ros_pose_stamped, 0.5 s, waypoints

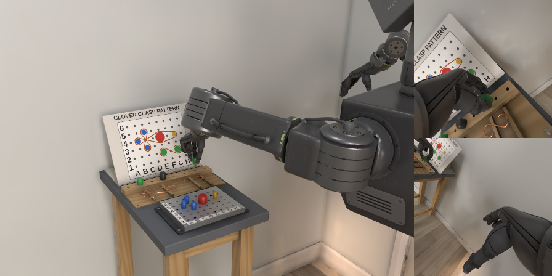R 388 -416 1033, 0 0 -100, 100 0 0, 81, tips 13 -10 103, 18 89 104, 3 90 105, -11 90 102, -24 88 86. L 677 11 845, 1 0 -100, -98 18 -1, 11, tips 13 -28 105, 20 -52 105, 6 -52 106, -8 -34 50, -18 -33 45. Base. Camera -249 802 1378, 69 -63 -35, -67 -74 1
right_pose: {position: {x: 0.3878, y: -0.4164, z: 1.0327}, orientation: {x: -0.707, y: -0.707, z: 0.000, w: 0.002}}
right_gripper: {position: 0.0806}
right_thumb: {thumb_x: 0.0125, thumb_y: -0.0103, thumb_z: 0.1033}
right_index: {index_x: 0.0178, index_y: 0.0890, index_z: 0.1043}
right_middle: {middle_x: 0.0033, middle_y: 0.0896, middle_z: 0.1053}
right_ring: {ring_x: -0.0105, ring_y: 0.0899, ring_z: 0.1022}
right_little: {little_x: -0.0237, little_y: 0.0878, little_z: 0.0858}
left_pose: {position: {x: 0.6766, y: 0.0113, z: 0.8449}, orientation: {x: -0.640, y: 0.768, z: -0.003, w: 0.003}}
left_gripper: {position: 0.0112}
left_thumb: {thumb_x: 0.0130, thumb_y: -0.0279, thumb_z: 0.1048}
left_index: {index_x: 0.0201, index_y: -0.0516, index_z: 0.1052}
left_middle: {middle_x: 0.0057, middle_y: -0.0520, middle_z: 0.1058}
left_ring: {ring_x: -0.0078, ring_y: -0.0336, ring_z: 0.0498}
left_little: {little_x: -0.0175, little_y: -0.0328, little_z: 0.0451}
base: {forward: 0.0000, left: 0.0000, turn_left: 0.000}

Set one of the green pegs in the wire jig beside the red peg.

right_pose: {position: {x: 0.3875, y: -0.4162, z: 1.0331}, orientation: {x: -0.707, y: -0.707, z: 0.000, w: 0.001}}
left_pose: {position: {x: 0.5733, y: 0.0731, z: 0.8569}, orientation: {x: -0.640, y: 0.768, z: -0.001, w: 0.001}}
left_gripper: {position: 0.0000}
left_thumb: {thumb_x: 0.0140, thumb_y: -0.0419, thumb_z: 0.1008}
left_index: {index_x: 0.0191, index_y: -0.0456, index_z: 0.1032}
left_middle: {middle_x: 0.0054, middle_y: -0.0458, middle_z: 0.1035}
left_ring: {ring_x: -0.0088, ring_y: -0.0346, ring_z: 0.0482}
left_little: {little_x: -0.0178, little_y: -0.0345, little_z: 0.0430}
base: {forward: 0.0000, left: 0.0001, turn_left: 0.000}
